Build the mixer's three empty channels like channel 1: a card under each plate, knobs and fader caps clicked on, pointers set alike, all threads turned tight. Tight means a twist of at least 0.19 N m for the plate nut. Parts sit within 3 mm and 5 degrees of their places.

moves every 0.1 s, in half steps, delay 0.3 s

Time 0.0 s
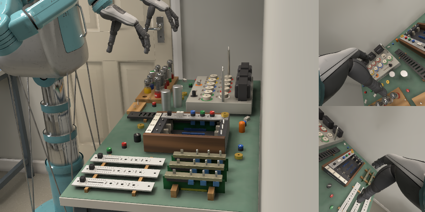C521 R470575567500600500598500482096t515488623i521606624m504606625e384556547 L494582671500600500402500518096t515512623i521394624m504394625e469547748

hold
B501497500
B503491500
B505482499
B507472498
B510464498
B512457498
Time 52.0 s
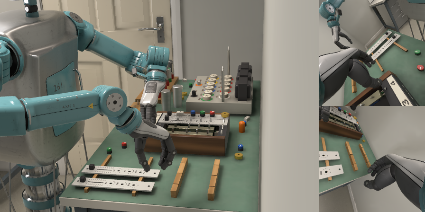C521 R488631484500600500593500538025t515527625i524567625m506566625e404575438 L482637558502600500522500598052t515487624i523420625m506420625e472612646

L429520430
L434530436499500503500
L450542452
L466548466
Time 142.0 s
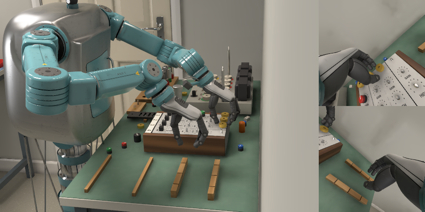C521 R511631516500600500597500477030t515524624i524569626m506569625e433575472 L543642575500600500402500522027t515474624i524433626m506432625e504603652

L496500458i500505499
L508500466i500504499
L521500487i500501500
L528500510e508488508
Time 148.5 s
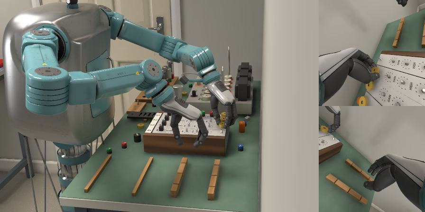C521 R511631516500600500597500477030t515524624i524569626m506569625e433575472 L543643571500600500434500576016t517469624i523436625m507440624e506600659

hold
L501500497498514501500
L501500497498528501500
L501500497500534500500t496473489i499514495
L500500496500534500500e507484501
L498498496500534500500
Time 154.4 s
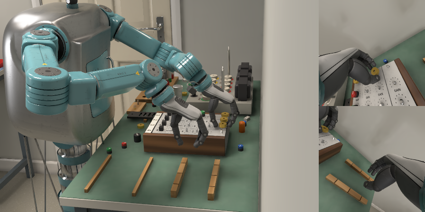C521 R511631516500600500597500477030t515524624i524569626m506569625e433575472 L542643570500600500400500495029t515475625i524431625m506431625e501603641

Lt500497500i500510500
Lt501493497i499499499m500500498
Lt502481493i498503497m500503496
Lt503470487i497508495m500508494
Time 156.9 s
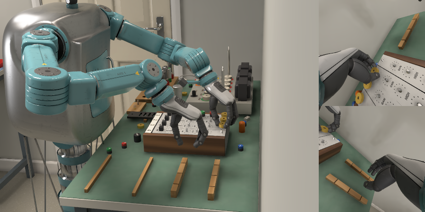C521 R511631516500600500597500477030t515524624i524569626m506569625e433575472 L542643570500600500420500561015t518469624i524438625m506439624e505602656

hold
hold
hold
L500500500500500500500
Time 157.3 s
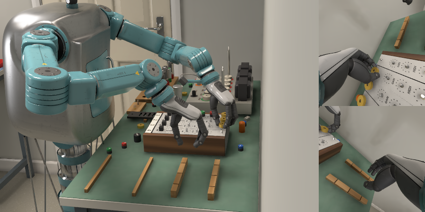C521 R511631516501600500597500477030t515524624i524569626m506569625e433575472 L542643570500600500429500570016t518469624i524437625m506439624e505601658

Lt491472488i499512496
hold
hold
L500500500500500500500
Lt505478492i497515495m500511496
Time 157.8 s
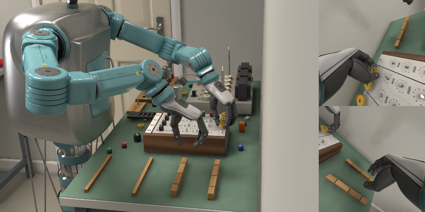C521 R511631516500600500597500477030t515524624i524569626m506569625e433575472 L542643570500600500428500569016t517468624i524437625m506439624e505601658

Lt515486495i496514496
Lt513493499m499509496
Lt512493498i497513496m499510496
Lt511493497i497514495
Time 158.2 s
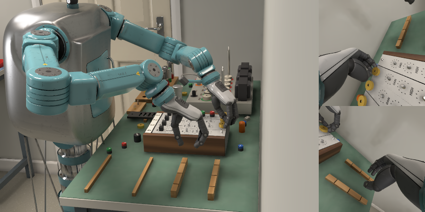C521 R512631516500600500597500477030t515524624i524569626m506569625e433575472 L543643570501600500428500569000t504447615i525439624m506442623e505601658

Li497515495
Lt511498499i498511496m499508497
Lt509513504i499502499m500498500
Lt506527507i500494500m500489502
Lt506530507i500492500m500487502
Lt508533508i500492500m500491501
Lt512531507i500496500
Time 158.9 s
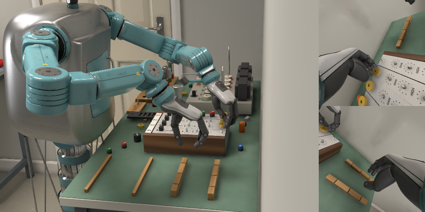C521 R512631516500600500597500477030t515524624i524569626m506569625e433575472 L543642570501600500428501569000t507448615i524439625m506440625e505601658

Lt511519503
Lt502500501m500501499
Lt498492500
Lt497490500
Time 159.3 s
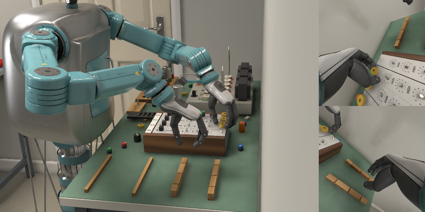C521 R511631516500600500597500477030t515524624i524569626m506569625e433575472 L542643571500600500428500569038t516483624i524431625m506429626e505601658

Lt498494500
hold
Lt499501500i500497500m500498500
L502484499500502500500t500503500i500496500m500497500
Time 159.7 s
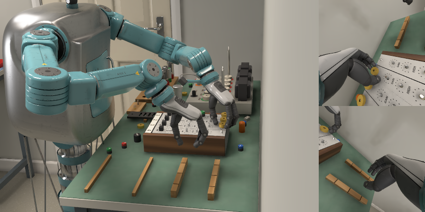C521 R511631516500600500597500477030t515524624i524569626m506569625e433575472 L542643571500600500428500569032t516477624i524431625m506431626e505601658

L504462498m500497500
L504436500
L502414504502494499500
L503400512503490497500
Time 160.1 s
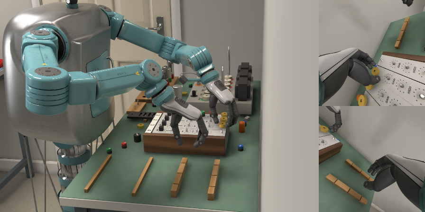C521 R511631516500600500597500477030t515524624i524569626m506569625e433575472 L542641570500600500429500570035t515478624i524428625m506428626e505601658

L502396521503490497500
L507402538504490498500e518446516
L511408552504490498500e514448529
L517428571502490499500e508462546
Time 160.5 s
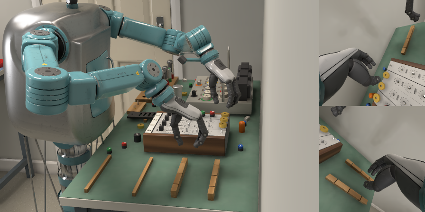C521 R511631516500600500597500477030t515524624i524569626m506569625e433575472 L543622572502600501426501567037t515479624i524427625m506427626e508593657

L519450587502490499500
L523476601504490498500
L522492606504490498500
L521500606504490498500
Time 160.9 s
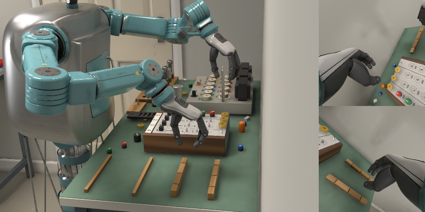C521 R511631516501600500597500477030t515524624i524569626m506569625e433575472 L546604585503600503421500561037t515479624i524427625m506427626e511583663

L522500606504490498500
L523500607504490498500
L523500607504490498500e469492576
L522502606504490498500e467490572
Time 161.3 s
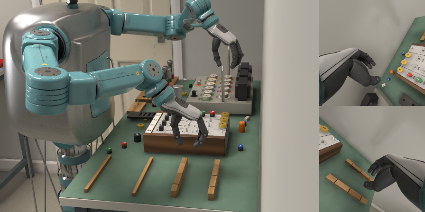C521 R511631516500600500597500477030t515524624i524569626m506569625e433575472 L551602608504600505416501555037t515479624i524427625m506427626e509583680

L522500606504490498500e465490567
L522500606504490500500
L522500606504490498500
L523502607504490498500
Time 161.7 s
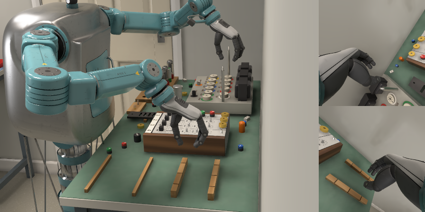C521 R511631516500600500597500477030t515524624i524569626m506569625e433575472 L556602631505600508413501549037t515479624i524427625m506427626e502582697

L525500607504490498500
L524500605504490498500
L522500606504490498500
L522500606504490498500
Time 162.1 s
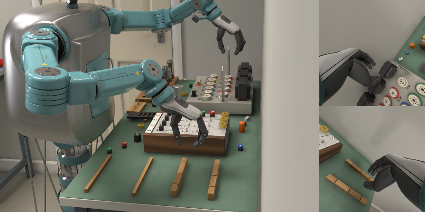C521 R511631516501600500597500477030t515524624i524569626m506569625e433575472 L561602654505599511409500542037t515479624i524427625m506427626e494580710

L522500606504490498500
L522500606504490498500
L523500607504490498500
L523500607504490500500e482486514
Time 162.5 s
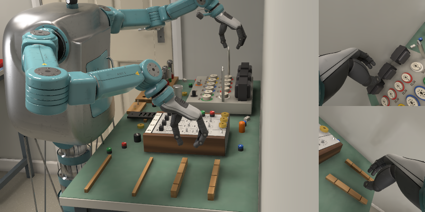C521 R511631516500600500597500477030t515524624i524569626m506569625e433575472 L566602676505599514406500535037t515479624i524427625m506427626e486578718

L522500606504490498500
L522502606504490498500
L522506606506490498500
L524520598506490498500
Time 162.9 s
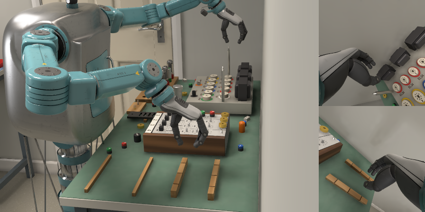C521 R511631516501600500597500477030t515524624i524569626m506569625e433574472 L571602699504599516404500528037t515479624i524427625m506427626e482576722

L520544589504488500500
L516570574504488500500
L513588557506490498500
L510600539506490498500
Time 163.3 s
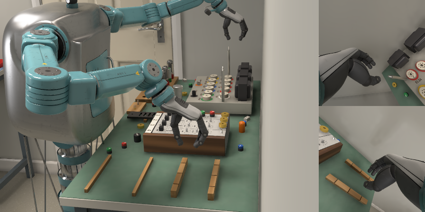C521 R511631516500600500597500477030t515524624i524569626m506569625e433574472 L576605721504598519402500521037t515479624i524427625m506427626e482575722

L507606527504490498500
L505606517504490498500
L503604512504490500500
L500594506504492500500e509528485
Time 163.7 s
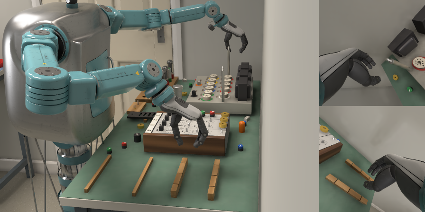C521 R511631516500600500597500477030t515524624i524569626m506569625e433574472 L579625733503597522401500513037t515479624i524427625m506427626e482580721

L501580502502494499500
L501562502502494499500
L500546500
L500526500
